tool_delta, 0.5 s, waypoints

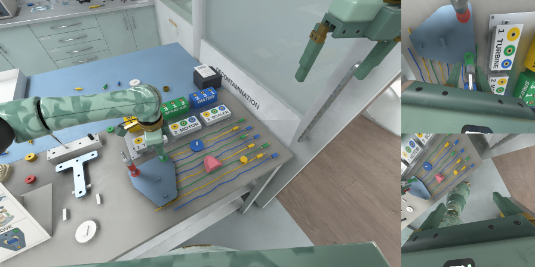R 253 185 297, 0 100 0, 100 0 6, 110. L -141 492 332, 0 100 1, -21 -1 98, 32. Base. Head -4 51. Camera 592, 0 78 62, 100 0 0

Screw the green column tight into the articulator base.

R500500500 L501502499500501415500 B500500500
